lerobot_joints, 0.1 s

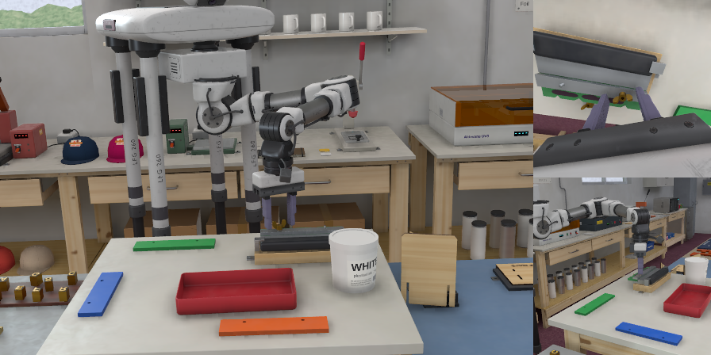R joints -50 99 91 113 81 85 122, 690 -53 916, 0 -1 -100, -7 -100 1, 47. Torso joints 622. Camera 1985 -743 1422, -86 44 -26, 46 88 -4
{"j1.pos": -50.4, "j2.pos": 99.5, "j3.pos": 90.6, "j4.pos": 113.4, "j5.pos": 81.4, "j6.pos": 85.4, "j7.pos": 121.5, "grip.pos": 43, "t1.pos": 621.7}

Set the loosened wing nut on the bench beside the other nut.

{"j1.pos": -50.7, "j2.pos": 99.3, "j3.pos": 91.0, "j4.pos": 114.0, "j5.pos": 81.8, "j6.pos": 85.1, "j7.pos": 121.2, "grip.pos": 43, "t1.pos": 621.7}
